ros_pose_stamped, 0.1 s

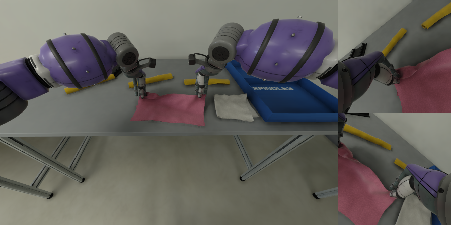R 597 -125 933, -14 0 -99, 99 3 -14, 0, tips 14 35 126, 22 48 125, 4 48 126, -13 47 122. L 626 118 905, -16 -1 -99, -99 -4 16, 0, tips 15 -36 126, 22 -50 126, 4 -51 126, -13 -47 122. Base. Head 0 46. Camera 187 0 1239, 70 0 -72, 0 -100 0
right_pose: {position: {x: 0.5966, y: -0.1250, z: 0.9331}, orientation: {x: -0.696, y: -0.715, z: 0.051, w: 0.050}}
right_gripper: {position: 0.0000}
right_thumb: {thumb_x: 0.0145, thumb_y: 0.0350, thumb_z: 0.1257}
right_index: {index_x: 0.0221, index_y: 0.0481, index_z: 0.1249}
right_middle: {middle_x: 0.0036, middle_y: 0.0478, middle_z: 0.1262}
right_ring: {ring_x: -0.0127, ring_y: 0.0472, ring_z: 0.1217}
left_pose: {position: {x: 0.6265, y: 0.1185, z: 0.9052}, orientation: {x: 0.717, y: -0.692, z: -0.056, w: 0.059}}
left_gripper: {position: 0.0000}
left_thumb: {thumb_x: 0.0150, thumb_y: -0.0362, thumb_z: 0.1260}
left_index: {index_x: 0.0220, index_y: -0.0503, index_z: 0.1256}
left_middle: {middle_x: 0.0037, middle_y: -0.0510, middle_z: 0.1257}
left_ring: {ring_x: -0.0129, ring_y: -0.0470, ring_z: 0.1218}
base: {forward: 0.0000, left: 0.0000, turn_left: 0.000}
head: {pan: 0.000, tilt: 0.800}

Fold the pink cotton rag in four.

right_pose: {position: {x: 0.6037, y: -0.1250, z: 0.9251}, orientation: {x: -0.696, y: -0.715, z: 0.049, w: 0.047}}
right_gripper: {position: 0.0006}
right_thumb: {thumb_x: 0.0162, thumb_y: 0.0487, thumb_z: 0.1217}
right_index: {index_x: 0.0208, index_y: 0.0427, index_z: 0.1228}
right_middle: {middle_x: 0.0041, middle_y: 0.0437, middle_z: 0.1241}
right_ring: {ring_x: -0.0127, ring_y: 0.0479, ring_z: 0.1216}
left_pose: {position: {x: 0.6373, y: 0.1185, z: 0.8932}, orientation: {x: 0.714, y: -0.695, z: -0.059, w: 0.062}}
left_gripper: {position: 0.0003}
left_thumb: {thumb_x: 0.0160, thumb_y: -0.0553, thumb_z: 0.1199}
left_index: {index_x: 0.0202, index_y: -0.0417, index_z: 0.1226}
left_middle: {middle_x: 0.0042, middle_y: -0.0468, middle_z: 0.1239}
left_ring: {ring_x: -0.0129, ring_y: -0.0477, ring_z: 0.1218}
base: {forward: 0.0001, left: 0.0001, turn_left: 0.000}
head: {pan: 0.000, tilt: 0.798}
